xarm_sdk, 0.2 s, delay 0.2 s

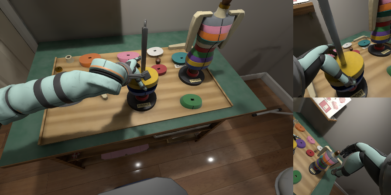R 421 -374 464, 17 1 -99, 98 8 17, 51, tips 13 8 104, 18 71 105, 3 71 105. L 512 -109 148, 6 -54 -84, -99 8 -12, 81, tips 13 10 102, 21 -116 87, 3 -86 107. Base. Head -14 43. Camera 190 -22 506, 53 -18 -83, -24 -97 6
right.set_servo_cartesian([421.0, -374.1, 463.9, 170.1, 0.0, 94.9])
right.set_gripper_position(533)
right.move_thumb(13.2, 7.7, 104.4)
right.move_index(18.1, 70.6, 105.2)
right.move_middle(3.4, 71.0, 105.0)
left.set_servo_cartesian([511.9, -109.4, 148.0, -172.0, -32.1, -98.8])
left.set_gripper_position(850)
left.move_thumb(13.2, 9.8, 101.8)
left.move_index(21.2, -115.9, 86.9)
left.move_middle(3.3, -86.1, 107.4)
base.move(0.0, 0.0, 0.0)
head.move(-14.4, 42.9)

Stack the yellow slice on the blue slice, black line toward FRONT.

right.set_servo_cartesian([421.0, -374.1, 463.7, 170.1, 0.1, 94.9])
right.set_gripper_position(535)
right.move_thumb(13.2, 7.8, 104.5)
right.move_index(18.1, 70.5, 105.1)
right.move_middle(3.4, 71.5, 104.9)
left.set_servo_cartesian([511.5, -109.0, 126.3, -171.9, -32.1, -98.8])
left.set_gripper_position(849)
left.move_thumb(13.1, -3.1, 104.9)
left.move_index(21.2, -116.8, 85.6)
left.move_middle(4.0, -70.7, 107.7)
base.move(0.0, 0.1, 0.0)
